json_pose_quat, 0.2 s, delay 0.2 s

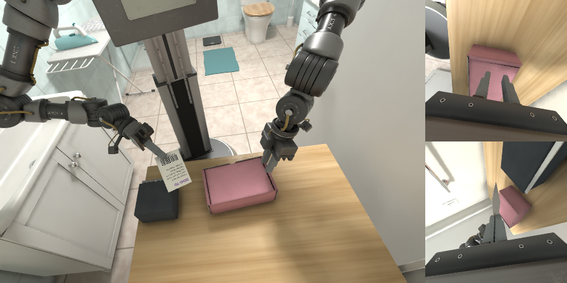R 420 -159 172, 78 49 -39, -40 -8 -91, 0. L 560 129 120, 5 -29 -95, 98 -18 11, 26. Base. Camera 835 -93 645, -63 15 -76, 36 92 -12
{"right": {"position": [0.420, -0.159, 0.172], "rotation": [0.503, -0.698, 0.454, -0.233], "gripper": 0.000}, "left": {"position": [0.560, 0.129, 0.120], "rotation": [0.132, 0.764, 0.627, -0.074], "gripper": 0.026}, "base": [0.000, 0.000, 0.000]}

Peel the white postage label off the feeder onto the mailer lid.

{"right": {"position": [0.480, -0.080, 0.175], "rotation": [0.483, -0.836, 0.257, -0.049]}, "left": {"position": [0.560, 0.130, 0.120]}}
